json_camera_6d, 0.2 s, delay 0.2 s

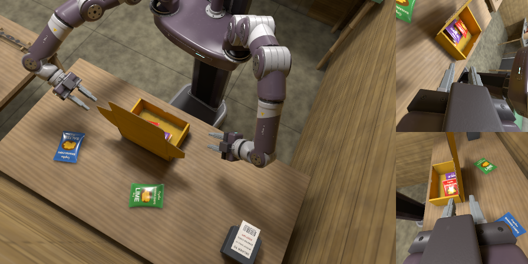R -418 -111 982, 67 60 43, -47 80 -38, 35. L 54 32 947, -65 -18 74, 9 -98 -16, 35. Base. Camera 1114, 8 -40 -91
{"right": {"position": [-0.418, -0.111, 0.982], "rotation": [0.570, -0.055, -0.820, -0.470, 0.797, -0.380], "gripper": 0.035}, "left": {"position": [0.054, 0.032, 0.947], "rotation": [-0.753, 0.039, -0.657, 0.090, -0.983, -0.162], "gripper": 0.035}, "base": [0.000, 0.000, 0.000]}

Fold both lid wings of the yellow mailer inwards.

{"right": {"position": [-0.418, -0.108, 0.983], "rotation": [0.570, -0.055, -0.820, -0.470, 0.796, -0.380], "gripper": 0.035}, "left": {"position": [0.015, 0.078, 0.932], "rotation": [-0.564, -0.393, -0.727, 0.389, -0.902, 0.186], "gripper": 0.035}, "base": [0.000, 0.000, 0.000]}
